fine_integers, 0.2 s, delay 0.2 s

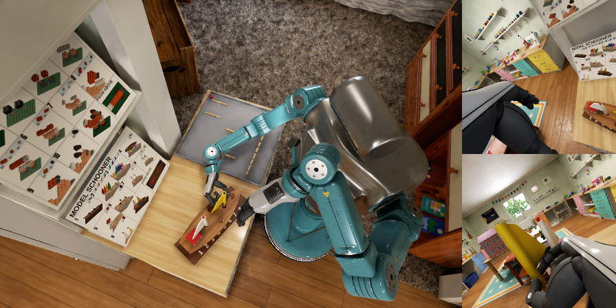R 473 -111 144, -32 90 -28, 94 34 4, 3, tips 17 33 107, 19 57 108, 6 45 62. L 448 71 571, 0 0 -100, -100 0 0, 96, tips 15 12 123, 21 -106 124, 4 -106 125. Base. Camera 610 233 1273, -20 -42 -88, -90 44 0
47273,-11113,14406,-10974,-16158,-8668,262,1735,3340,10689,1856,5682,10806,648,4521,6228,44813,7056,57064,22199,-22184,-26,9600,1520,1199,12310,2117,-10567,12423,409,-10621,12529,0,0,0

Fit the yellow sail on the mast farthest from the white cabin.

47291,-11055,11011,-11796,-17427,-7967,0,1753,4469,10152,2145,4434,10003,651,4524,6219,44826,7054,57061,22199,-22183,-28,9600,1520,1199,12310,2117,-10567,12423,409,-10621,12529,-15,16,1
